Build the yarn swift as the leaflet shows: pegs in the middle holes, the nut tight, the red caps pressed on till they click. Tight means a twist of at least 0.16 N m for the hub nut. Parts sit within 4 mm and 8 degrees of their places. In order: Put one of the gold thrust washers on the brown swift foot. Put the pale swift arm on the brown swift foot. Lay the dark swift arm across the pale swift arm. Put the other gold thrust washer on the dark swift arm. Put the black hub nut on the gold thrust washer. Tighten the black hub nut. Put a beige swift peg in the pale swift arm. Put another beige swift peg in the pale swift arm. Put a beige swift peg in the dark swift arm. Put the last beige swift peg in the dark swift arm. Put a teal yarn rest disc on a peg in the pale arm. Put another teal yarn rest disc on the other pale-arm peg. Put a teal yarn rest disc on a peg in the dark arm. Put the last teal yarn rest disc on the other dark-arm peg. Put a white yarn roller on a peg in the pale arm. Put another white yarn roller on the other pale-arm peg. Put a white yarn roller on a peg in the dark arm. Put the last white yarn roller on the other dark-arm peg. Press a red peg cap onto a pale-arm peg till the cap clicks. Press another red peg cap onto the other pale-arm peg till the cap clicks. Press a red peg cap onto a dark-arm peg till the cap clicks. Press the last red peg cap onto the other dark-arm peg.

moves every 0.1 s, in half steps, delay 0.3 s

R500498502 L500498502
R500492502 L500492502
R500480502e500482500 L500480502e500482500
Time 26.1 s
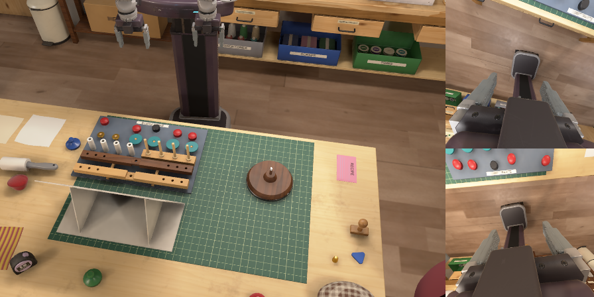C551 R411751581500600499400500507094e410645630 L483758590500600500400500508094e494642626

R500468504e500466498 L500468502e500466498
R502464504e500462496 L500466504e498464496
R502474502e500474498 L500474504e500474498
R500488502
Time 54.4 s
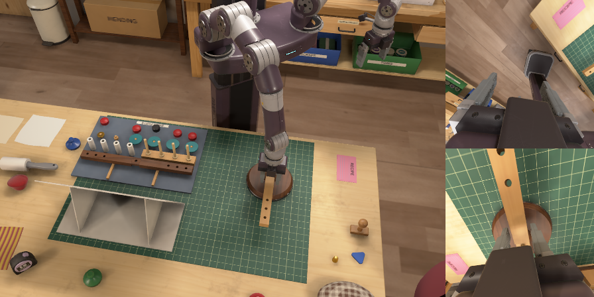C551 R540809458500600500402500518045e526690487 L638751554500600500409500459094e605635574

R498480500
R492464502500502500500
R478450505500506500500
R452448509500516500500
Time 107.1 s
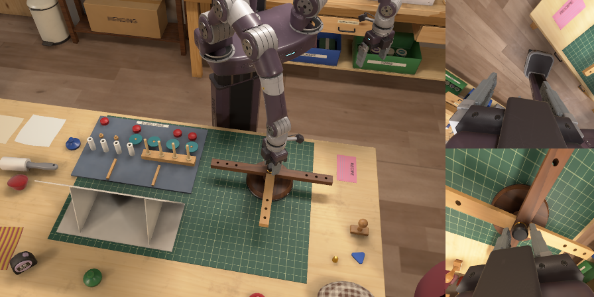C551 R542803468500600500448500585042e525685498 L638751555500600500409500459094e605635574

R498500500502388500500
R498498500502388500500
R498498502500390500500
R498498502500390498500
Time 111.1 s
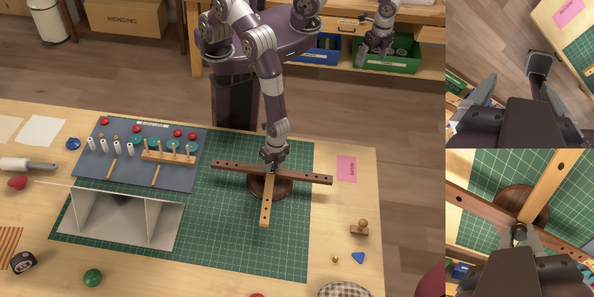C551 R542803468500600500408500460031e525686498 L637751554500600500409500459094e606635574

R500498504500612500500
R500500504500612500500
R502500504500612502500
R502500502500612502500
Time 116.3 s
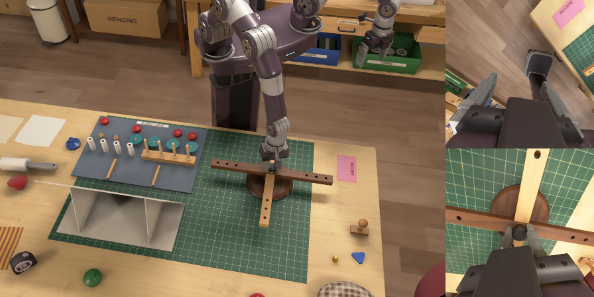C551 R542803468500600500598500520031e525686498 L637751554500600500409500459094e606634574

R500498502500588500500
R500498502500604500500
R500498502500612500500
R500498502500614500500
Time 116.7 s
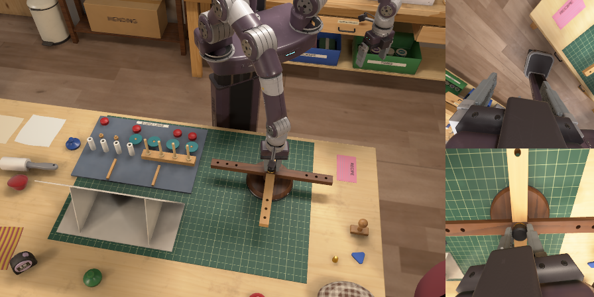C551 R542803468500600500599500489031e525686498 L637751554500600500409500459094e606634574

R500498502500614502500
R500498502500616502500
R500498502500614500500
R500498502500612500500
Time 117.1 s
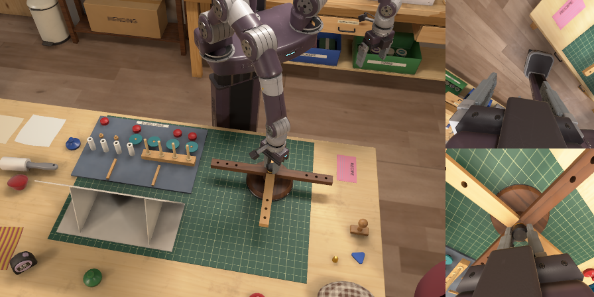C551 R542803468500600500560500420031e525686498 L637751554500600500409500459094e606634574

R500498502500612500500
R500498502500612500500e498504504 Le502500500
R500498502500614502500
R500498502500614502500
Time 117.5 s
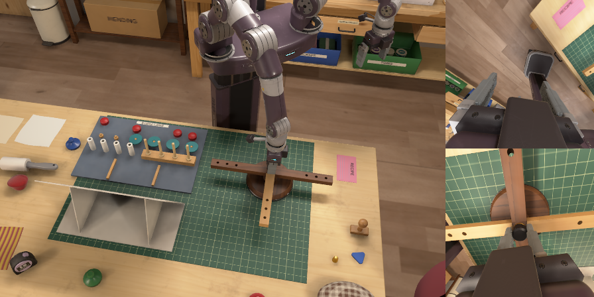C551 R542804468500600500469500405031e525685497 L637751554500600500409500459094e606634574

R500498502498612500500
R500498502498612500500
R500498502500612502500
R500498502500612502500
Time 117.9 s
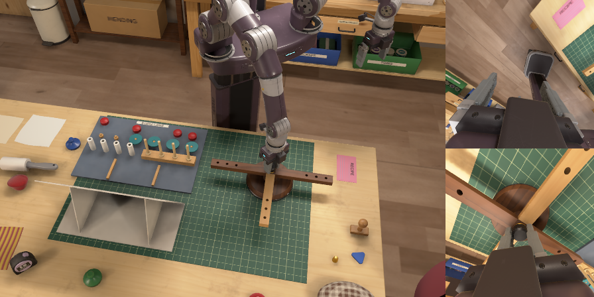C551 R542804468500600500413500451031e525686498 L637751554500600500409500459094e606634574

R500498502498612502500
R500498502498614502500
R500498502500612500500
R500498502500612500500
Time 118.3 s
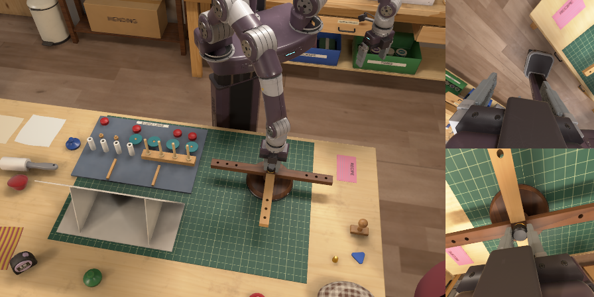C551 R542804468500600500405500532031e525686498 L637751554500600500409500459094e606634574

R500498502500614500500
R500498502500612500500
R500498502500612500500e498504504 Le502500500
R500498502500610502500
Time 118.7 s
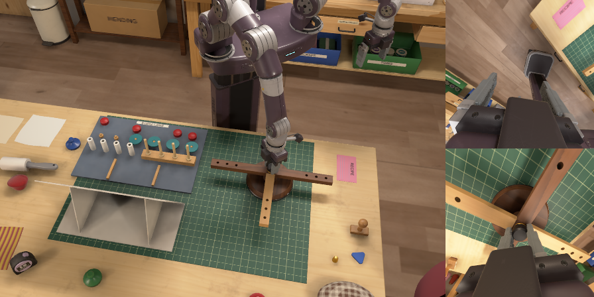C551 R542804468500600500461500592031e525686498 L637751554500600500409500459094e606634574

R500498502500596502500
R500498502500574500500
R500498502498542500500
R500498502498516500500
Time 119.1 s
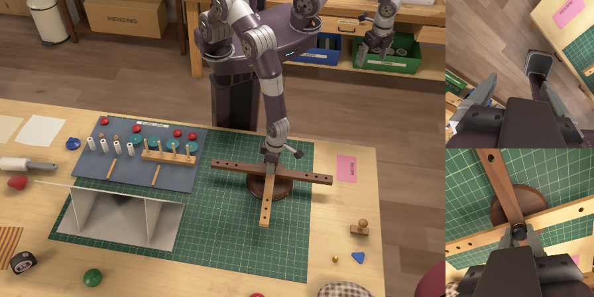C551 R542804468500600500548500588031e525686498 L637751554500600500409500459094e606634574

hold
hold
R500498502500500500511
hold
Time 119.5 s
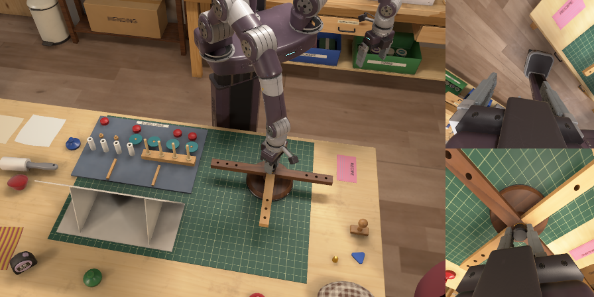C551 R542804468500600500564500577031e525686498 L637751554500600500409500459094e606634574

hold
hold
R498498500500482500500
R498498500500454500500
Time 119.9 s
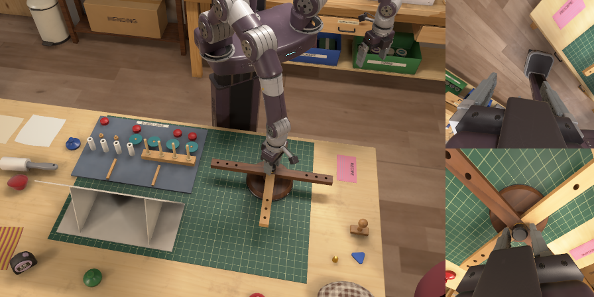C551 R542804468500600500564500577042e525686498 L638751555500600500409500459094e606634574

R498500502500426500500
R498500502500404498500
R498498502500392498500
R498498502500388498500
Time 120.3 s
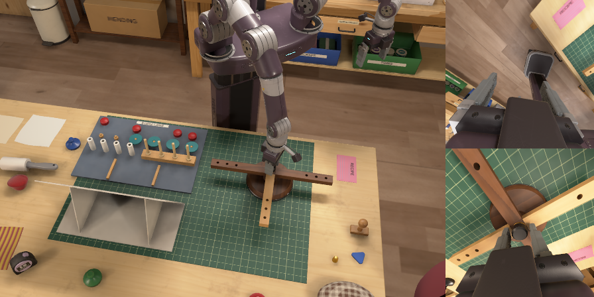C551 R542804468500600500544500590042e525686498 L638751554500600500409500459094e606634574

R498498500500390500500
R498498500500388500500
R498498502502388500500
R498498502502390500500
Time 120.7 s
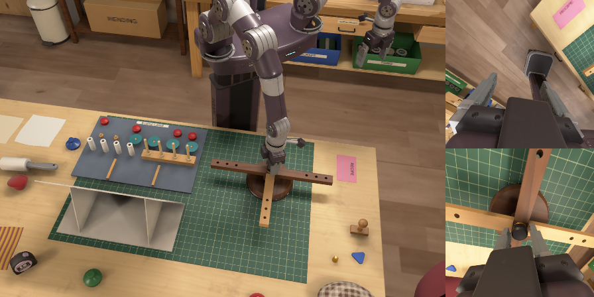C551 R542804468500600500466500594042e525686498 L638751555500600500409500459094e606634574

R498498500500388498500e498504504 Le502500500
R498500502500388498500
R498498502500388500500
R498498502502388500500
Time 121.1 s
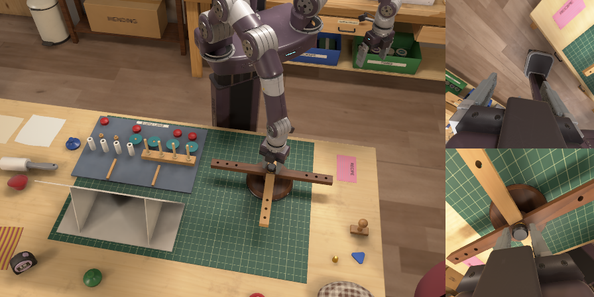C551 R542804468500600500408500538042e525686497 L638751554500600500409500459094e606634574

R500498500502388500500
R498500502500388500500
R498500502500388498500
R498498502500390498500
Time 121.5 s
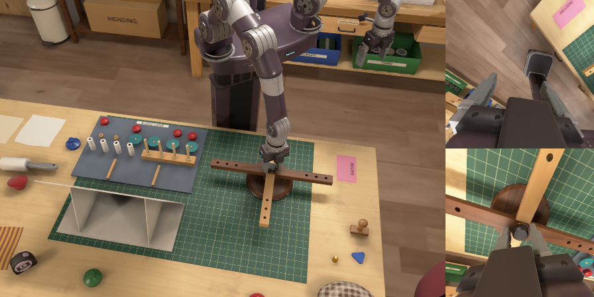C551 R542804468500600500410500456042e525686498 L638751555500600500409500459094e606634574

R498498500500390500500
R498498500500388500500
R498498502500388500500
R498498502500388500500
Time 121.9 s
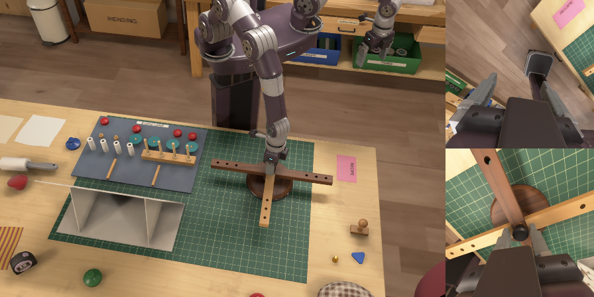C551 R542804468500600500472500404042e525686498 L638751554500600500409500459094e606634574

R498498500500390498500e498504504 Le502500500
R498498502500390498500
R498498502500398500500
R498500502500412500500
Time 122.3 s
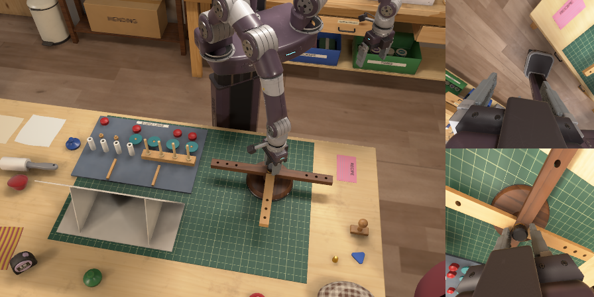C551 R542804468500600500553500415042e525686497 L638751554500600500409500459094e606634574

R498500500500440500460
R498498502500472500460
R500498502500494500468
hold
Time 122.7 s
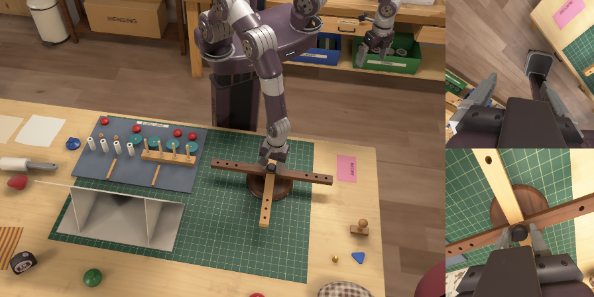C551 R542804468500600500595500470042e525686498 L638751555500600500409500459094e606634574

R500498502500516500500
R500498502500546500500
R500498502500574500500
R500498502500596500500
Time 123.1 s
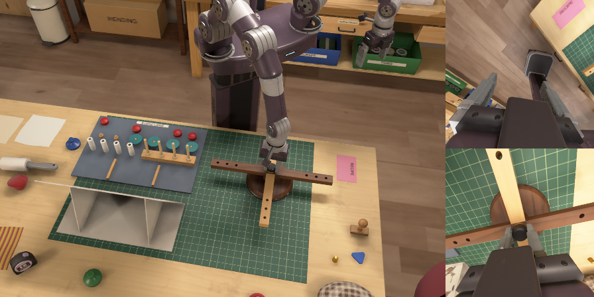C551 R542804468500600500597500475031e525686498 L637751554500600500409500459094e606634574

R500498502498608500500
R500498502498614500500
R500498502500614500500
R500498502500612500500
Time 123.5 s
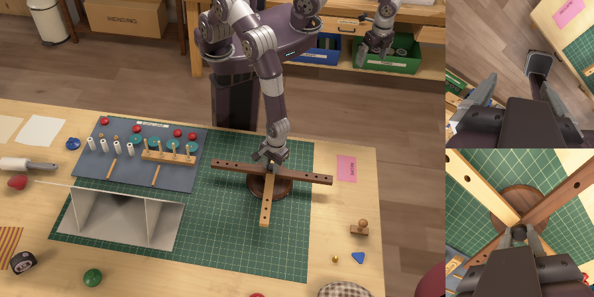C551 R542804468500600500559500419031e525686498 L637751554500600500409500459094e606634574

R500498502500612500500
R500498502500612500500
R500498502500610500500
R500498502498610502500e498504506 Le502500500
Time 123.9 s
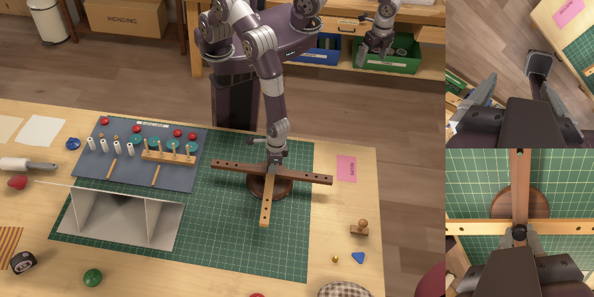C551 R542804468500600500490500401031e525686497 L637751554500600500409500459094e606634574

R500498502498612502500
R500498502498612500500
R500498502500610500500
R500498502500610500500
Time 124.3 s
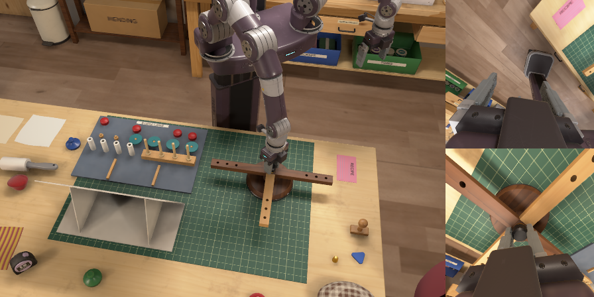C551 R542804468500600500420500441031e525686498 L637751554500600500409500459094e606634574

R500498502498612500500
R500498502498612502500
R500498502500610502500
R500498502500610500500
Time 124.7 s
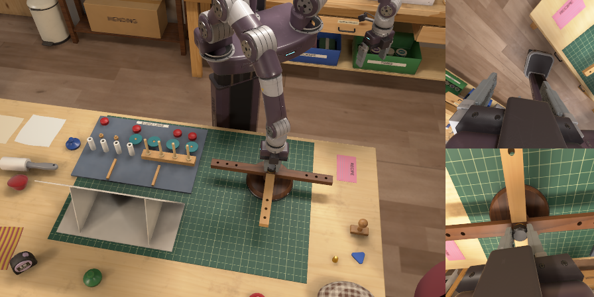C551 R542804468500600500402500519031e525686498 L637751554500600500409500459094e606634574

R500498502500610500500
R500498502500612500500
R500498502498612500500
R500498502498612502500
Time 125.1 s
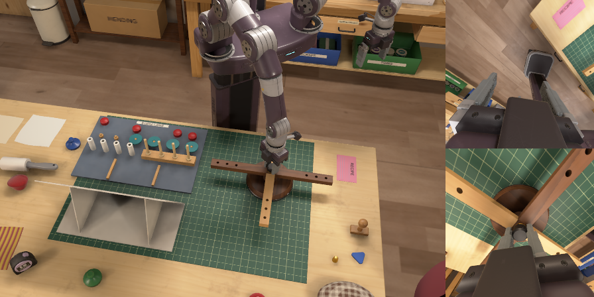C551 R542804468500600500448500585031e525686498 L637751554500600500409500459094e606634574

R498498502500606502500
R498498502500590500500
R498498502500562500500
R498498504500530500500
